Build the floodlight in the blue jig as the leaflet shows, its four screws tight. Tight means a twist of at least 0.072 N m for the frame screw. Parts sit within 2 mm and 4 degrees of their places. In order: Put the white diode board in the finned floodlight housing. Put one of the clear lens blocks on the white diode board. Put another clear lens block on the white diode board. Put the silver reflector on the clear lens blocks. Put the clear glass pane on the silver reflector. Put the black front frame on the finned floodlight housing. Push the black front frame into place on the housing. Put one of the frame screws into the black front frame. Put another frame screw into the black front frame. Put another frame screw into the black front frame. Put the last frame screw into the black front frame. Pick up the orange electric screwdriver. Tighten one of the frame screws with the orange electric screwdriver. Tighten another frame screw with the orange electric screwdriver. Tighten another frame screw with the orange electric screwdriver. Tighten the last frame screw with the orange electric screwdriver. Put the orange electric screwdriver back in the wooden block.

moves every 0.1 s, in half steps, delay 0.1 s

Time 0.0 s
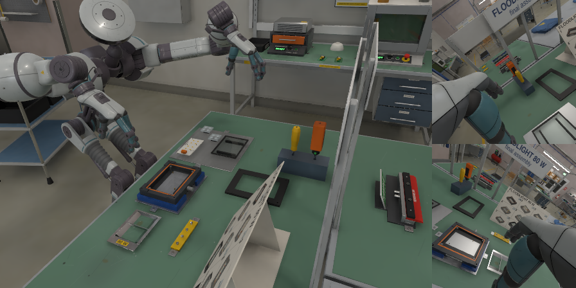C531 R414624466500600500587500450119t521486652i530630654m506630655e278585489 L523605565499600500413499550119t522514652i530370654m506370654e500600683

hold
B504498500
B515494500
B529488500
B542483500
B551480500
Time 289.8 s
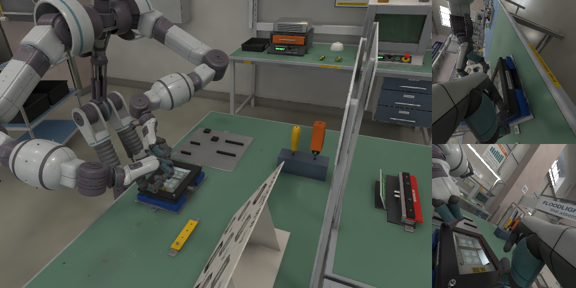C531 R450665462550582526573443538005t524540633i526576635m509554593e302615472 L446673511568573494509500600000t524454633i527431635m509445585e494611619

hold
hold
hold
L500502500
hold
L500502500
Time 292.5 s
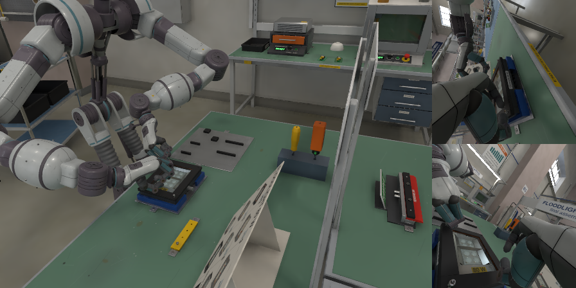C531 R450665462550582526573443538005t524540633i526576635m509554593e302616472 L446672511568573494509500600005t524460633i527424635m509446593e494611619

L503474499
L504474500
L503484499
hold
L500500500
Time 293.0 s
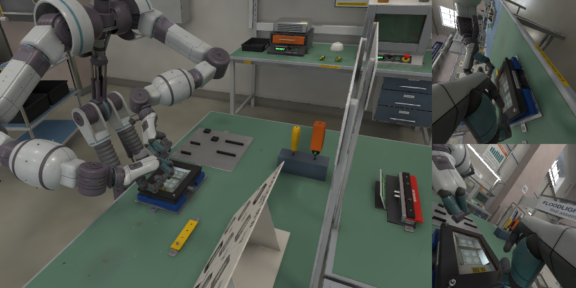C531 R450665462550582526573443538005t524540633i526576635m509554593e302615472 L446667511568573494509500600005t524460633i527424635m509445593e495609619

hold
R501498498 L502496501
R503490488499504502500 L506486501497498501500
R508484473500508504500 L514478502492496503500e510490513
R513488451500516509500 L531478505486492507500
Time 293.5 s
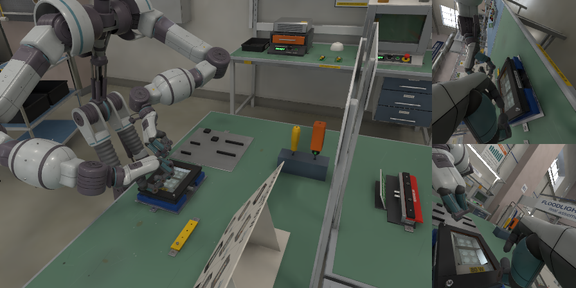C531 R450664460550583525574444537005t524540633i526576635m509554593e302615471 L447665511567573493508502600005t524460633i527424635m509445593e495608620

R519498434499522513500 L543484506480488511500
R521502419498526514500 L553492508475484513500
R523502409498530514500 L559496511473484512500e511518568
R525502406498532514500 L559498509472484514500e508518569
R525504406496534514500 L559498509472484514500e505520568
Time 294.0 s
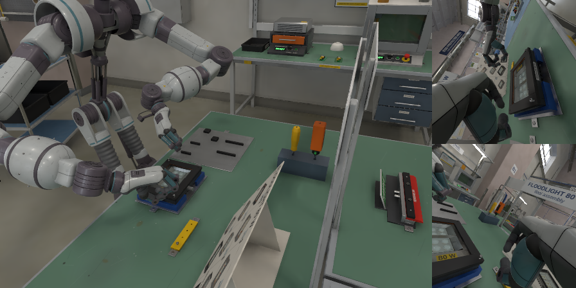C531 R455664440544589514587454519005t524540633i526576635m509554593e307609466 L460662513561578486494522597005t524460633i527424635m509445593e498610633

R525506406496534514500 L561500510472482514500e499522565
R524512408494534513500 L560502512472482514500e496522562
R523524414493532510500 L559498509473482516500e494520558
R519538428494526508500 L559500509473482516500e493520556
R514552449496520505500 L560500507473482516500
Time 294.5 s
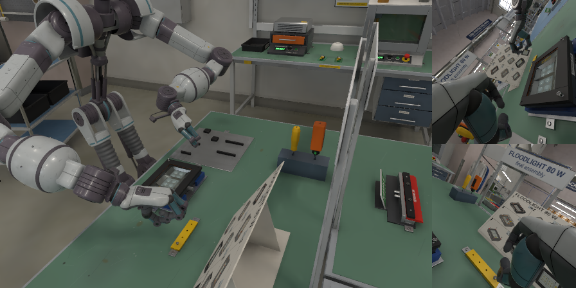C531 R461668415536593500593464494005t524540633i526576635m509554593e316603460 L475661515552582476474543586005t524460633i527424635m509445593e498616650

R509562469497512503500 L559502509475482517500
R506558487497506501500 L559500511477482518500
R502544496 L559498509477482518500e489514539
R497524501 L557500510477482516500e490512533
R499510502 L551500508478484514500e490512526
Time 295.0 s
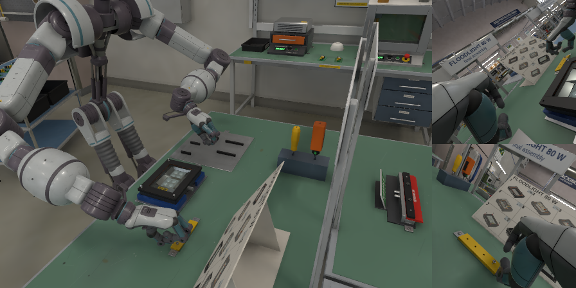C531 R463681409534594496593466488005t524540633i526576635m509554593e323610462 L491661517544583465452554569005t524460633i527424635m509445593e496620662

L539502506484486512500
L527500503490490509500
L513500501494496504500
L504500502
L500500500500500500500
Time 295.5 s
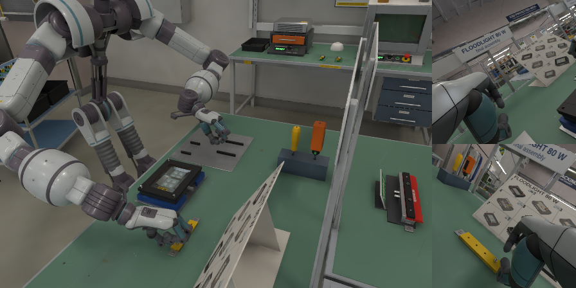C531 R463682409534594496593466488005t524540633i526576635m509554593e323610462 L498662518540582460442557558005t524460633i527424635m509445593e494623667

L500500500
hold
R499502502 L500500500
R500510511
R498518519
R497520516
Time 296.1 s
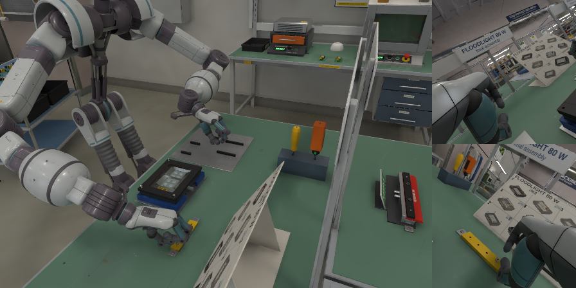C531 R462683410534594496593466487005t524540633i526576635m509554593e323611463 L498662518540583460442556558005t524460633i527424635m509445593e494623667

R499514508e498498499
R501510503e503498499
R502508501e502502501
R502504501e504504502
R503502499
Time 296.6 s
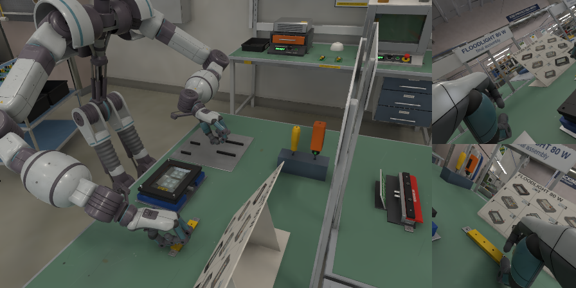C531 R462686412534594496593466487005t524540632i526576635m509554593e323611463 L498662518540583460442556558005t524460633i527424635m509445593e494623667

Rt500503501i500496500
R503502499t500504501i500495500
Ri500495500
Rt500503500i500495500
Rt500503500i500495500
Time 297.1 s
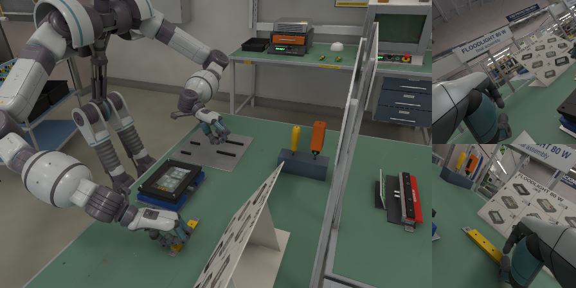C531 R463686412534594496593466488000t524545633i527571636m509554593e324612463 L498662519540583460442556558005t524460633i527424635m509445593e494623667

Rt500503500i500495500
Rt500504500i500497500
Rt501500499i501498498
Rt501502498i501496496m500500496
hold
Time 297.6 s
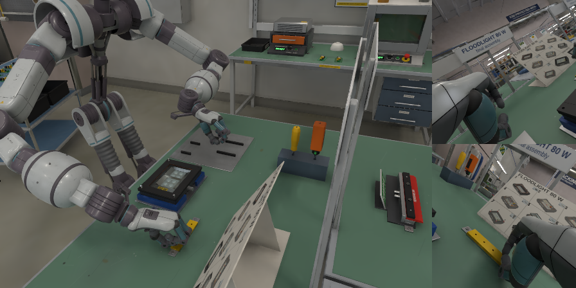C531 R463686412534594496593466488000t524547633i528568636m509554592e323612463 L498662519540583460442556558005t524460633i527424635m509445593e494623667

Rt501504499i501495498m500500496
Rm500500496
Rm500500496
hold
Rm500500496
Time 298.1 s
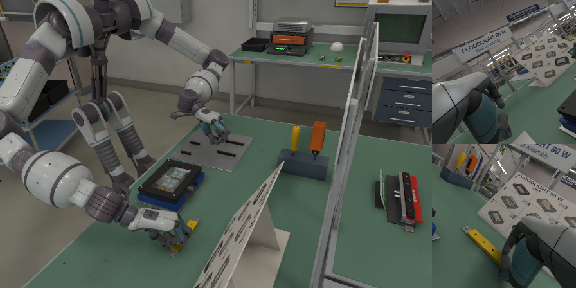C531 R463686412534594496593466488000t524547633i528567636m509555585e324612463 L498662518540583460442556558005t524460633i527424635m509445593e494623667

hold
Rm500500496
R499500502498500495500
R499498502497500488500m500501497
R497498501497500481500
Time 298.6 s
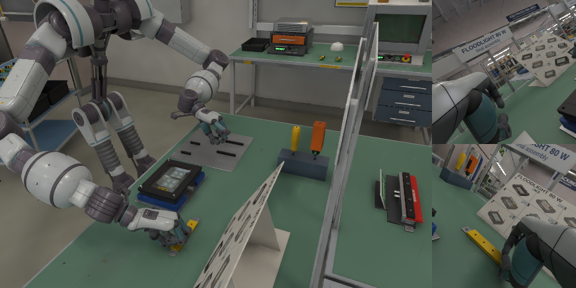C531 R463686412537593495592463488000t524547633i528567636m509555580e323612464 L498662518540583460442556558005t524460633i527424635m509445593e494623667

R497498501498500479500
R497498501497500481500
R498496499498500486500
R498486499500500491500
R499470502
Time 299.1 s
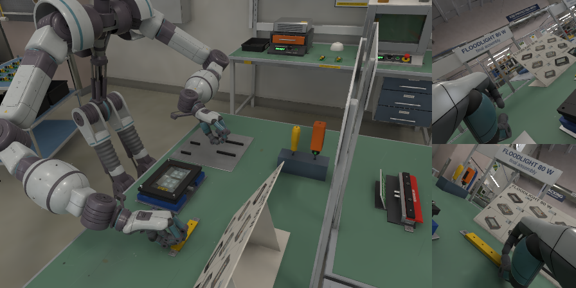C531 R463685412550586494586449489000t524547633i528567636m509556579e320623471 L498662518540583460442556558005t524460633i527424635m509445593e494623667

R502452510498500499500
R505436524499496502500e474446471
R506438544499490502500e475444472
R510448566501484503500e479454478
R515466583501482503500e486472487
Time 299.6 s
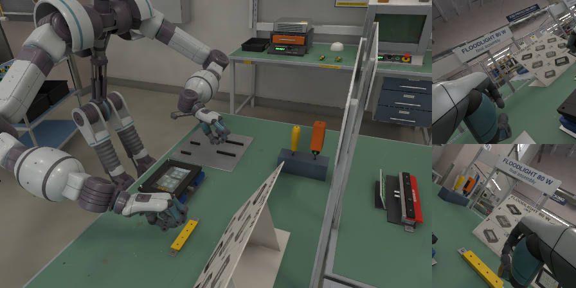C531 R464671419550586495586449493000t524547633i528567636m509556579e315614467 L498661518540582460442557558005t524460633i527424635m509445593e494623667

R517482595501480503500e492488494
R521490601502478501500e498498499
R520496603502476501500e503506503
R518500602500476500500i501495497e506510505
R518500602500476500500e508514506
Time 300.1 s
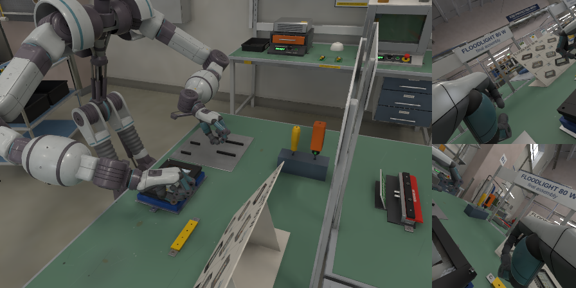C531 R468667445549587505587451510000t524547633i528567636m509556579e313610465 L498662518540583460442556558005t524460633i527424635m509445593e494623667

R518500602502476501500e513518506
R520502603503478499500e516520507
R521500601503478499500e518520508
R518500602503476499500e521522507
R517504600501478498500
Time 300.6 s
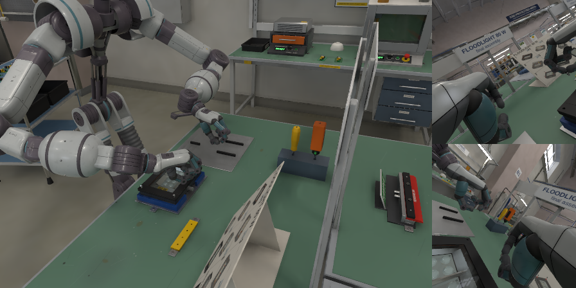C531 R473667473547587515583451527000t524547633i528567636m509556579e316614466 L498661518540582460442557558005t524460633i527424635m509445593e494623667

R518506596501478498500
R516508582501482498500
R510516561503486499500
R505518537503492499500
R502516516501496498500
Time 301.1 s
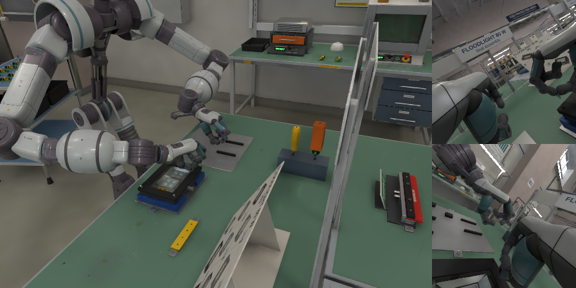C531 R476670495545586523577449539000t524547633i528567636m509556579e322621469 L498662519540583460442556558005t524460633i527424635m509445593e494623667

R499510502
hold
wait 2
R502502501
R501504503
R501504503
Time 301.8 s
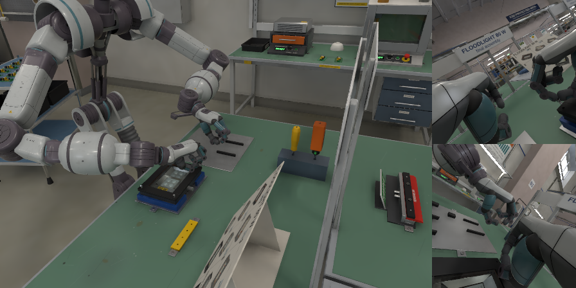C531 R477672496546586523576449540000t524547633i528567636m509556579e322624471 L498662519540583460442556558005t524460633i527424635m509445593e494623667

R500504504
R500504504502500501500
R501504503
hold
R500504500
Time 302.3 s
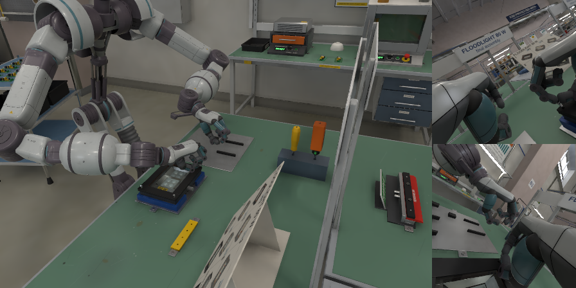C531 R477672497545586524576449540000t524547633i528567636m509556579e323624471 L498662519540583460442556558005t524460633i527424635m509445593e494623667

hold
hold
R499494502 L503500497502504501500
R497486501e497488492 L508500493504510502500
R500484500500492500500e507492494 L514498489504516502500
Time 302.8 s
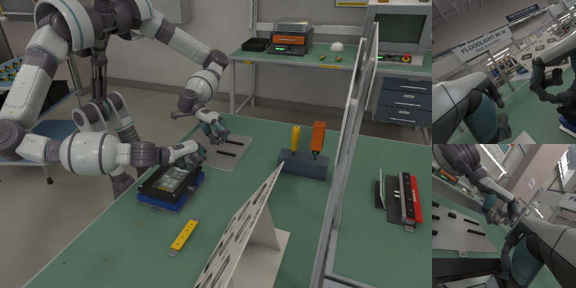C531 R477672497545586524576449540000t524547633i528567636m509556579e323624471 L498662518539583460442556559005t524460633i527424635m509445593e494623667

R502488501500482500500e520506500 L516500488505520502500
R504494502500472500500e532516506 L520502485505526502500
R503498499500466500500 L522504481506528505500
R503496497500462500500 L524500480505530504500
R504500502500462500500 L522500481505532504500
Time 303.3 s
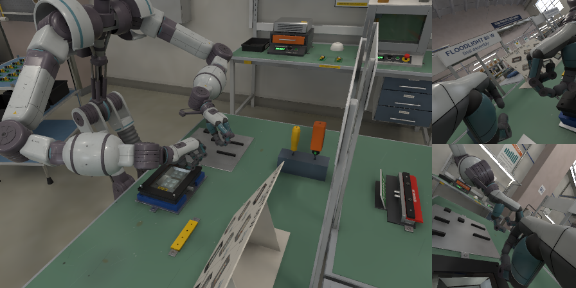C531 R477669497541586531568449553000t524547633i528567636m509556579e329625471 L502662514530585457454552572005t524460633i527424635m509445593e499613669

R504500502500462500500 L523500482503532503500e528444495
R504500500499462502500 L524498480503530503500
R504500500499462502500 L523502482502530505500
R504498500499462502500 L524502480500530504500
R502500501499462502500t501503499i501494496e575490499 L523502482499530502500
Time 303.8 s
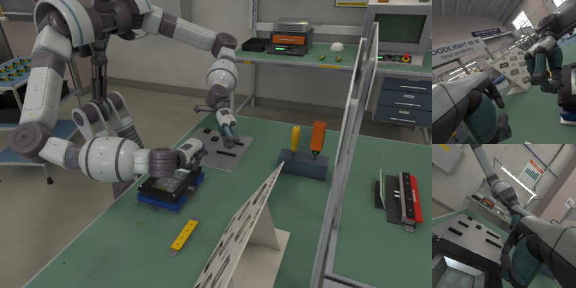C531 R477669498528586543545448573000t524547633i528567636m509556579e345627472 L507662509515587454475549584005t524460633i527424635m509445593e506600667

R504500502499462502500 L522502481499532502500
R504500502499462502500 L523500482498532504500
R504502502499460502500 L524502480498530504500
R504502502499460502500 L524502480497530501500
R504498502499462502500 L522500479496530500500
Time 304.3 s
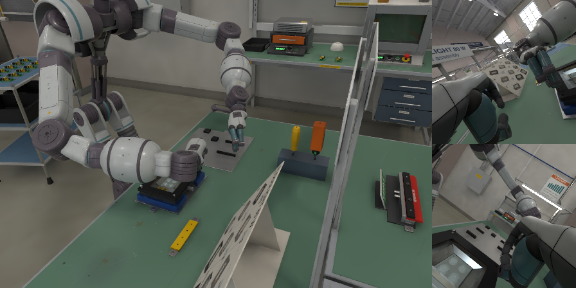C531 R477669499511585551518448584000t524547633i528567636m509556579e364626473 L513663504500587450498550587005t524460633i527424635m509445593e511585658

R503500503499462502500 L523502482495530502500
R503500503497462501500e575478509 L522502481495528502500
R503502503497462503500 L522502481496526500500
R502500501497462503500e573468508 L518502484496524500500
R501500503497460501500e572460506 L514500489496518500500
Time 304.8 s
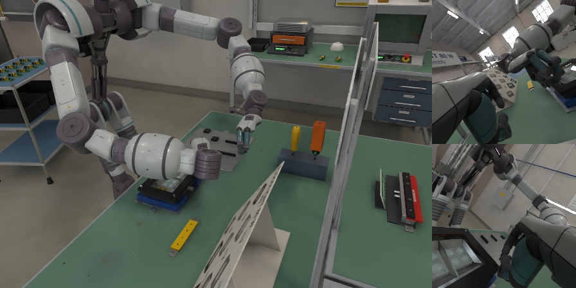C531 R476669499494586551488448585000t525547633i528566636m509556579e383621476 L518663499486584448520554582005t524460633i527424635m509445593e511580644

R504498502497462501500e568456504 L508502493496512500500
R503502503499466502500e562452504 L503502497
R501504503499470502500e555442498
R501504503498478499500e544444495 L501498498500500500500
R500508500497486501500e533458499
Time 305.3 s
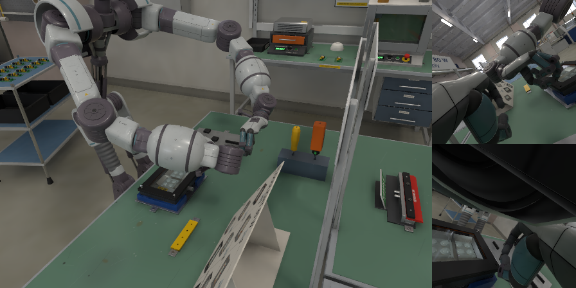C531 R476670500477585547462448577000t525547633i528566636m509556579e400609477 L520663497481582447528557578005t524460633i527424635m509445593e510581638

R498510499499492502500e522476501
R501506498e510486498
Re503494497
hold
hold
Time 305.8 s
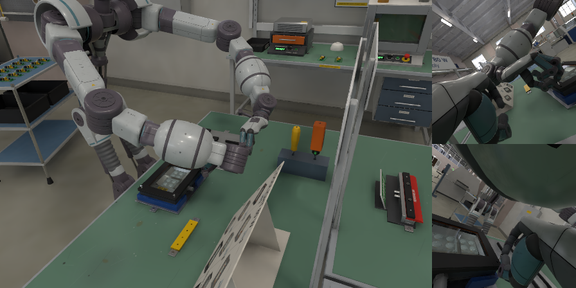C531 R476672500474586545457448574000t525547633i528566636m509556579e405603477 L520663496481583447528556578005t524460633i527424635m509445593e510581638

hold
R498504499
R498508499
R499510497
R499508497
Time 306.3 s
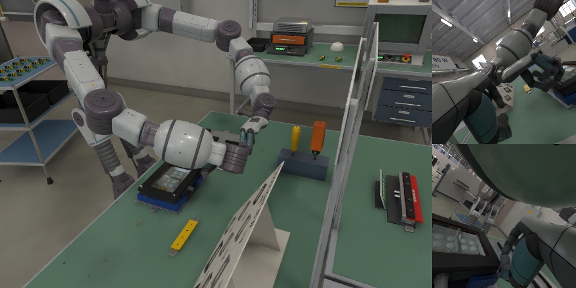C531 R476672499474586545457448574000t525547633i528566636m509556579e405603477 L520663496481583447528557578005t524460633i527424635m509445593e510581638

R500504500
hold
hold
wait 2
R502502501
hold
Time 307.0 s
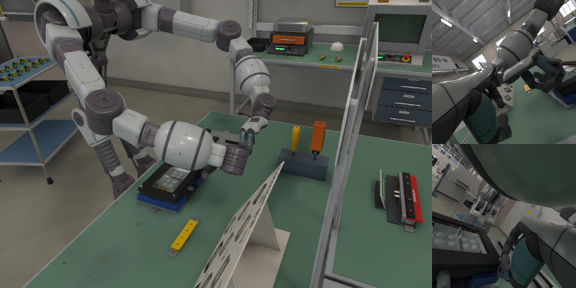C531 R476673499474586545457448574000t525547633i528566636m509556579e405604477 L520663496481582447528557578005t524460633i527424635m509445593e510581638

hold
hold
hold
R500502500
hold
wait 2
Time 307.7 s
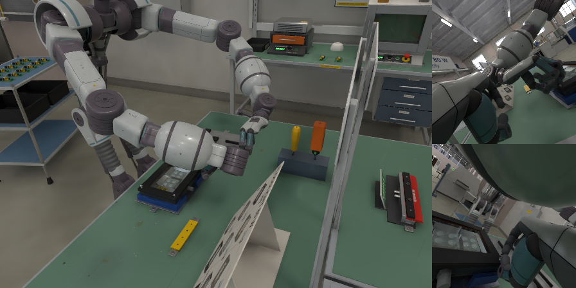C531 R476674499474586545457448574000t525547633i528566636m509556579e406604478 L520663496481583447528557578005t524460633i527424635m509445593e510581638

R499502502498500499500
R499502502495500496500
R499500502495500496500
R500500500495500498500
R498502499493500497500
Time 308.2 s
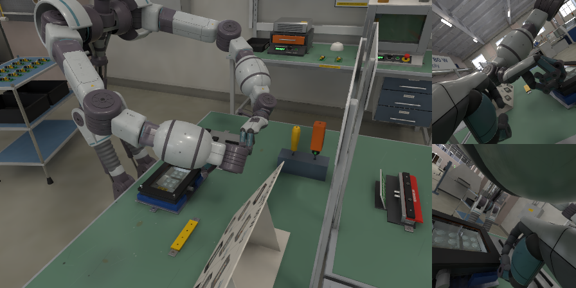C531 R476674500476587542456451575000t525547633i528566636m509556579e404604476 L520663496481582447528557578005t524460633i527424635m509445593e510581638

R498502499493500497500
R499500502494500495500
R499500502495500496500
R499500502495500498500
R500500500500500500500
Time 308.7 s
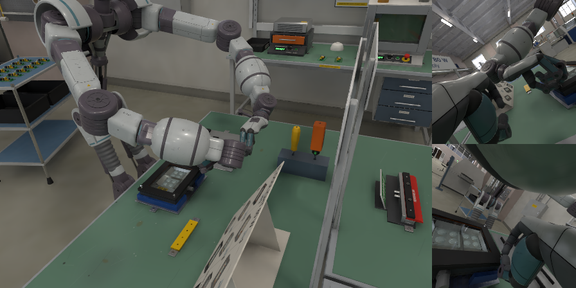C531 R476674500479590537454457578000t524546634i528566635m509556579e402603474 L520663496481582447528557578005t524460633i527424635m509445593e510581638

R500500500502500501500
R500500500i500496497
hold
hold
hold
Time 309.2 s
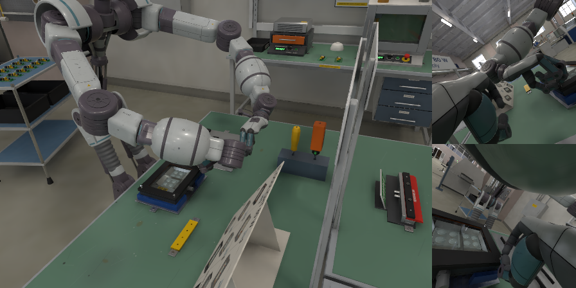C531 R476674500478590537454457578000t524546633i528566635m509556579e402603474 L520663496481583447528557578005t524460633i527424635m509445593e510581638

R500498500493502497500
R499498502490502493500
R497498501490500493500
R499500502490500493500
hold
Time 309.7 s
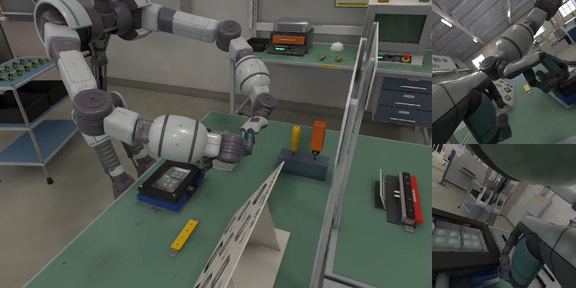C531 R476674500482593531453464581000t524546633i528566635m509556579e399601472 L520663496481582447528557578005t524460633i527424635m509445593e510581638

hold
hold
hold
hold
hold
R500502500
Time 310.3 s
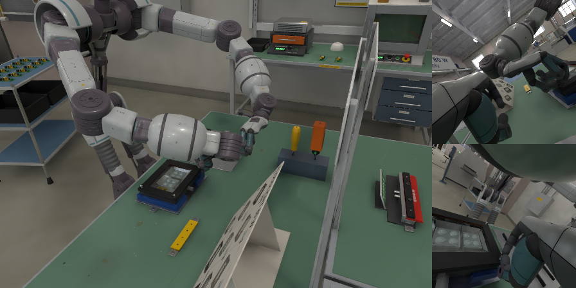C531 R476674500483594529453466582000t524546633i528566635m509556579e398601471 L520663496481582447528557578005t524460633i527424635m509445593e510581638

hold
R500502500
R500500500i500497499
Rt501503499i500498499m500500501
Rm500500502
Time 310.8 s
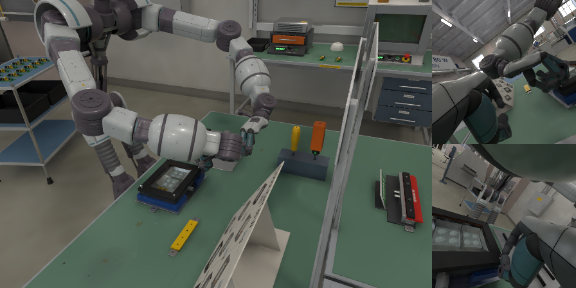C531 R476675500483594529453466582000t524546633i528566635m509556579e398601471 L520663496481582447528557578005t524460633i527424635m509445593e510581638

Rm500499503
hold
hold
Rm500500501
R498500499m500500502
Rm500500503
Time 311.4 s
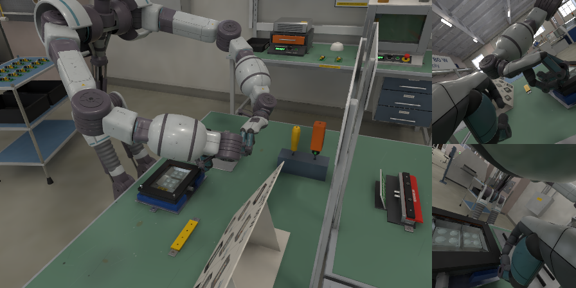C531 R476675500483594529453466582000t524546634i528566635m509555582e398601471 L520663496481582447528557578005t524460633i527424635m509445593e510581638

R498502499
R500500500
hold
hold
hold
